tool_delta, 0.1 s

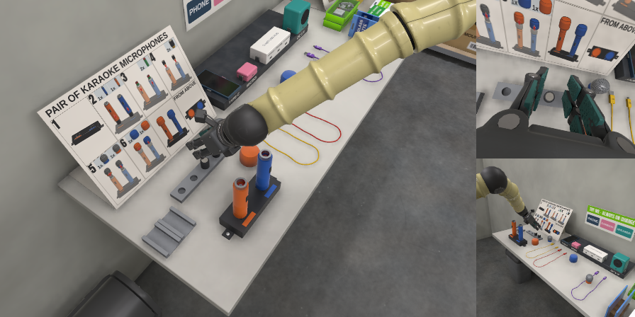R -88 713 607, -49 76 42, 65 0 76, 37. Base. Camera 815, 1 79 62, 100 -1 0

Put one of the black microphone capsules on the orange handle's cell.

R494500511500501500500 B500500500
